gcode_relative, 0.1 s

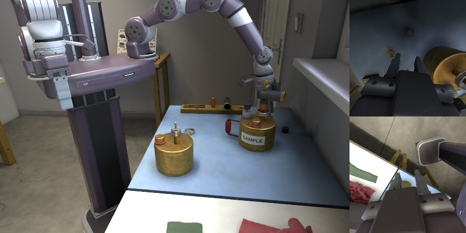R 352 -211 273, 1 0 -100, -100 6 -1, 38. L 493 487 76, 18 7 -98, 39 -92 1, 40. Base. Camera 997 -320 486, -74 52 -42, 59 80 -5

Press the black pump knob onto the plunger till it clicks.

T2 G91 G1 X17.4 Y8.4 Z-4.0 A-0.1 B-0.1 C0.2 S40.2
